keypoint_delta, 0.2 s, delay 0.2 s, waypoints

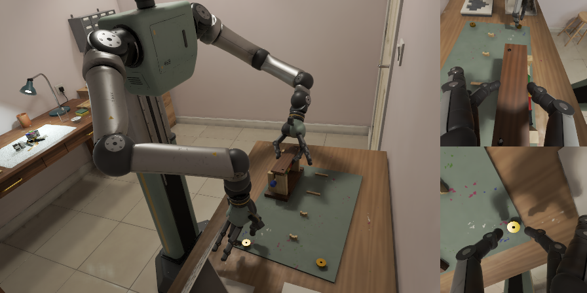R -25 714 642, 1 100 0, -80 1 -61, 37, tips 0 -28 145, 23 103 129, 0 27 147, -23 103 129. L 162 632 934, -38 66 -65, -87 0 50, 44, tips 0 32 144, 23 -89 140, 0 -29 146, -23 -84 143. Base. Camera 762, -7 51 86, 99 15 0

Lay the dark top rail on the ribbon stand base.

R500500499500500501500500501t500500500i500501499m500500500r500500501 L500512500512499492487500507t500480494i500499499m500529490r500500500 B500500500
